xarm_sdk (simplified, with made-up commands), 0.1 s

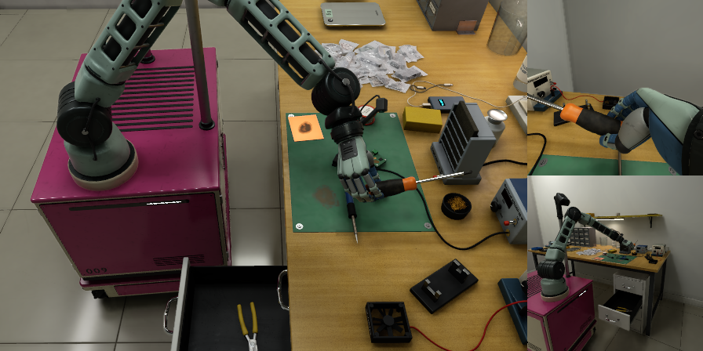R 634 587 878, 35 51 -79, 91 -38 16, 24, tips 13 16 104, 20 52 105, 3 53 105, -11 53 102, -23 49 92. Camera 1180 313 1543, -67 6 -74, 9 100 0
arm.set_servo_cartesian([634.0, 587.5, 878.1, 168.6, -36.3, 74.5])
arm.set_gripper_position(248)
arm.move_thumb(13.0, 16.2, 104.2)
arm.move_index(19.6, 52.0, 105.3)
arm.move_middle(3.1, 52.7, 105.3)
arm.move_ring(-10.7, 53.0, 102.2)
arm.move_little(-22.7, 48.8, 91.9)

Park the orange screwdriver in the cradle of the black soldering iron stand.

arm.set_servo_cartesian([662.9, 595.6, 877.7, 161.0, -33.9, 84.4])
arm.set_gripper_position(88)
arm.move_thumb(13.2, 48.5, 92.4)
arm.move_index(16.9, 33.3, 97.4)
arm.move_middle(3.6, 43.7, 101.8)
arm.move_ring(-10.3, 48.3, 100.7)
arm.move_little(-22.6, 48.8, 91.9)
